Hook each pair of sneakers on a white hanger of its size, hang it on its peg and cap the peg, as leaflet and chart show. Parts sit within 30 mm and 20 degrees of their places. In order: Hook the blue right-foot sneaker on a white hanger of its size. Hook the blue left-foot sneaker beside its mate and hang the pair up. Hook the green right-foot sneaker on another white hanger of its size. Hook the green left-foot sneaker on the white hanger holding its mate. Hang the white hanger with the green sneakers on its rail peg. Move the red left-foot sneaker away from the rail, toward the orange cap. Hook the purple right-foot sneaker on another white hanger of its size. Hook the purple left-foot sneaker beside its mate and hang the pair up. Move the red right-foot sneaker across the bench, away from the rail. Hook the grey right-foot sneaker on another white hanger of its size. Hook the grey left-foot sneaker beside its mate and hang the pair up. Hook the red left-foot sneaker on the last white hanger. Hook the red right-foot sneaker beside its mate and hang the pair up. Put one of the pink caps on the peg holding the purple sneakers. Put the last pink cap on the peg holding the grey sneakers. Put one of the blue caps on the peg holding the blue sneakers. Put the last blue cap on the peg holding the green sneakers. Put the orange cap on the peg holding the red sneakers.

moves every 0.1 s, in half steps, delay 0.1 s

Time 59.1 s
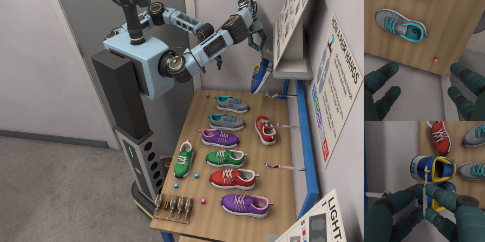C543 R585669557527588461410538523000t519494631i519506631m481507630r481494630e543617505 L521693562510599511401511498066t518541631i519459631m481459631r481541631e455626601

R539498488494502498500
R537498490
R535498490
R525500492500500494500
R514504493501498490500
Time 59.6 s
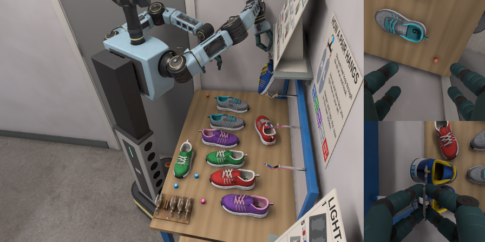C543 R595669554527587458411539523000t519494631i519506631m481507630r481494630e542621510 L521693562510599511401511498066t518541631i519459631m481459631r481541631e455626601

R507510495507494485500
R504514495517490483500e513486451
R505518494524486481500e516486435
R505518494526486482500e514490434
R507516495521486484500e514502444
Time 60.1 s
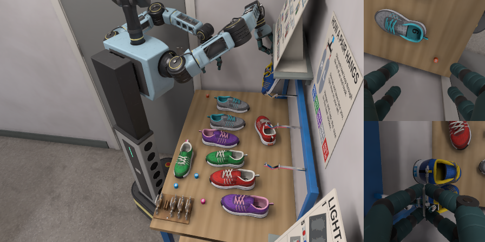C543 R597673553539586468414547522000t519494631i519506630m481507630r481494630e544619502 L521693562510599511401511498066t518541631i519459631m481459631r481541631e455626601

R507512495514490486500e511508459
R503506497509494489500
hold
hold
hold
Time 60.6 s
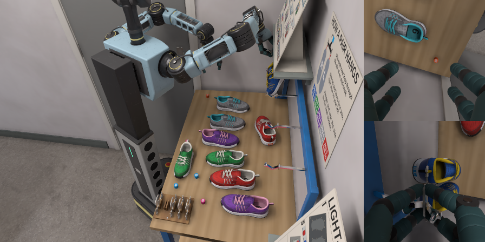C543 R599675553548585479417552522000t519494631i519506630m481507630r481494630e547620493 L521693562510599511401511498066t518541631i519459631m481459631r481541631e455626601

hold
hold
hold
hold
hold
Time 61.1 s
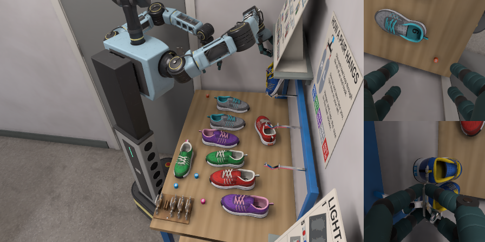C543 R599675553547585479417552522000t519494631i519506630m481507630r481494630e547620493 L521693562510599511401511498066t518541631i519459631m481459631r481541631e455626601

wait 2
R496498502500500500500t500515492i500476486m500476485r500524484
R495498503t500503499i500496498m500496498r500505498
R493498505t500498500i500502500m500502500r500498500
R492498506t500497500i500504500m500504500r500497500
Rt500494500i500506500m500506500r500494500
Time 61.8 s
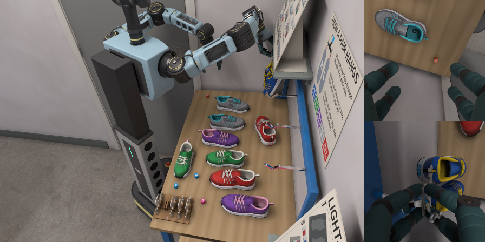C543 R599675553547586478417551522001t519491632i519508631m481509630r481492631e547620493 L521693561510599511401511499066t518541631i519459631m481459631r481541631e455626601

Rt500494499i500507500m500507500r500494500
Rt500494499i500504500m500505501r500494500
Rt500498499m500501500r500498500
Rm500499500
Rt500501500m500499500
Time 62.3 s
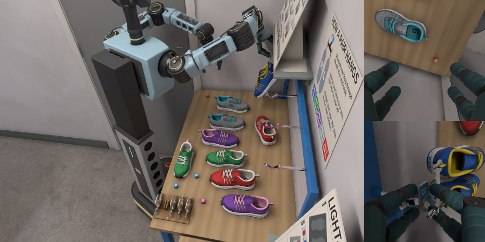C543 R599675554547585479417551522014t519484631i519514631m481515631r481485631e546620494 L521693562510599511401511498066t518541631i519459631m481459631r481541631e455626601

hold
R497498500
hold
Le500516506
Le504552514
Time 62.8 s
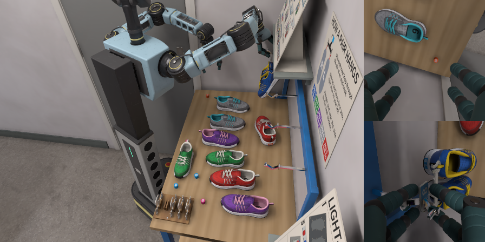C543 R599675554547585479417551522013t519485631i519514631m481514631r481485631e546620494 L521693562510599511401511498066t518541631i519459631m481459631r481541631e455626601

Le506584518
Le509604511
Re500500506 Le507606501
Le508604488
Le503606479
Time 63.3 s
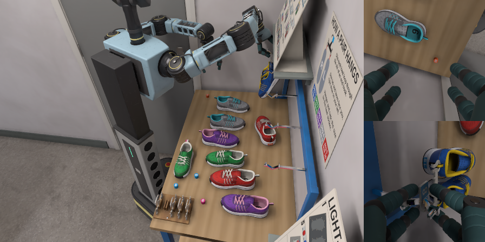C543 R599675554547585479417551522013t519485631i519514631m481514631r481485631e547620494 L521693562510599510401510499066t518541631i519459631m481459631r481541631e456643603

Le503598469
Le502566473
hold
hold
hold
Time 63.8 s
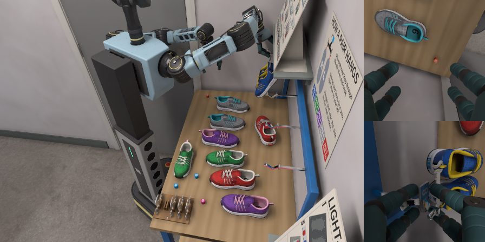C543 R599675554547585479417551522013t519485631i519514631m481514631r481485631e546620494 L521693562510599511401510498066t518541631i519459631m481459631r481541631e456661599

hold
R492490501 L494494500t500510500i500491500m500491500r500509500
R485480503 L490488502
R468468510499496504500 L482474506502500501500i500492500r500508500e498474514
R450462513498490509500 L474460509505498504500e500454518
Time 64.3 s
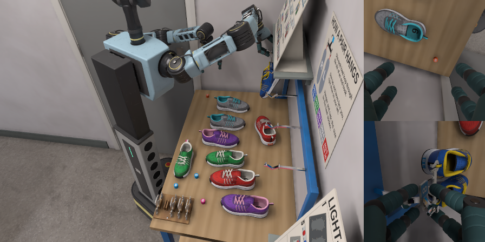C543 R597674554547586479417551521013t519485631i519514631m481514631r481485631e546619493 L521692562510599511401511499081t518549631i519452631m481452631r481548631e456660599

R424472512493476520500 L464444511509494511500e501434517
R405490503490462531500t500494500i500507500m500507500r500493500 L458436512513492519500e509418505
R400516491489450541500 L461436509514492520500e511420496
R403536478489444543500e508508475 L469444505514492520500e509428487
R408550469491440542500r500498500e513522451 L477452502513492519500e509434484
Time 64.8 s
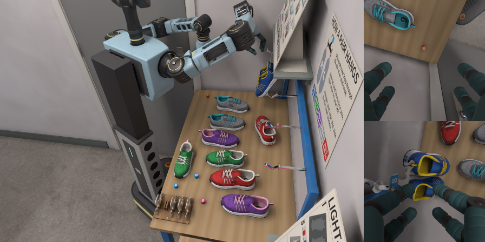C543 R580672555534593484406534496023t519480631i519520631m481520631r481480631e546617490 L513680565500598519400501495085t518551631i519450631m481450631r481550631e457647602

R412564462492438540500e514534446 L482460503513492516500e506438481
R414574456495436537500 L487464502509494511500e506448481
R417582453496436533500 L492468501505496507500e502456486
R418588449498436527500 L498472499500500503500e498466490
R421594448497438521500 L504476498497502497500e497472495
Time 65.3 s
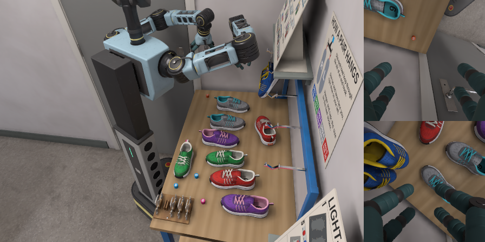C543 R561687547514599491414508450026t519479631i519521631m481521631r481479631e548624477 L510671565490596526401492490085t518551631i519450631m481450631r481550631e458634598

R425598447500442516500 L510478498494504492500e494478500
R426600448499444510500 L515480497490506487500e492478506
R429602450499450507500 L521484497486506483500e487476512
R431600455500458506500e497552469 L525486495486508480500e487476512
R436592464502472504500 L526486494486508480500e485476511
